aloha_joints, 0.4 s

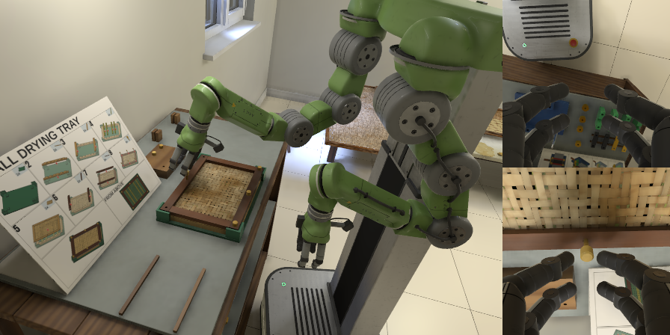R joints -24 1 55 66 118 135 74, 561 -32 95, 31 -6 -95, 25 97 2, 22, tips 18 -19 147, 18 19 146, -18 19 146, -18 -19 146. L joints -4 -45 11 147 121 147 30, 193 191 -10, 0 0 -100, 7 100 0, 35, tips 19 25 146, 18 -25 147, -18 -25 147, -18 25 147. Torso joints 670. Base. Camera 410 785 665, -6 -83 -56, -100 0 10
[-0.063, -0.791, 0.190, 2.563, 2.109, 2.561, 0.529, 0.28, 0.019, 0.025, 0.146, 0.018, -0.025, 0.147, -0.018, -0.025, 0.147, -0.018, 0.025, 0.147, -0.423, 0.022, 0.955, 1.149, 2.067, 2.361, 1.286, 0.17, 0.018, -0.019, 0.147, 0.018, 0.019, 0.146, -0.018, 0.019, 0.146, -0.018, -0.019, 0.146, 0.670, 0.000, 0.000, 0.000]

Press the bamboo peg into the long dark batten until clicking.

[-0.061, -0.791, 0.190, 2.563, 2.110, 2.561, 0.528, 0.28, 0.019, 0.025, 0.146, 0.018, -0.025, 0.147, -0.018, -0.026, 0.147, -0.018, 0.025, 0.146, -0.309, -0.063, 0.943, 1.309, 2.278, 2.311, 1.256, 0.18, 0.018, -0.019, 0.147, 0.018, 0.020, 0.147, -0.018, 0.018, 0.146, -0.018, -0.019, 0.146, 0.670, 0.000, 0.000, 0.000]
